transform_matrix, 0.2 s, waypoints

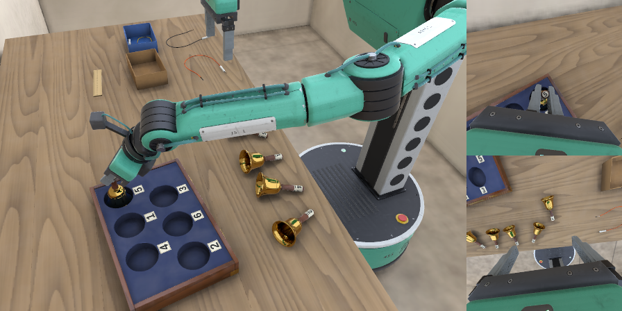R 606 37 1064, 0 0 -100, 0 -100 0, 110. L 917 219 908, 53 -35 -77, -55 -83 0, 13. Camera 885 829 1509, -27 -67 -70, -93 36 1
right matrix: 1.000 0.000 -0.002 0.606 0.000 -1.000 -0.002 0.037 -0.002 0.002 -1.000 1.064; gripper: 0.110
left matrix: 0.643 -0.551 0.531 0.917 -0.422 -0.834 -0.354 0.219 0.638 0.003 -0.770 0.908; gripper: 0.013

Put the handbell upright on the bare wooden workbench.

right matrix: 1.000 0.000 -0.001 0.606 0.000 -1.000 -0.001 0.037 -0.001 0.001 -1.000 1.064
left matrix: 0.644 -0.552 0.530 0.917 -0.424 -0.834 -0.353 0.219 0.636 0.003 -0.771 0.914; gripper: 0.001
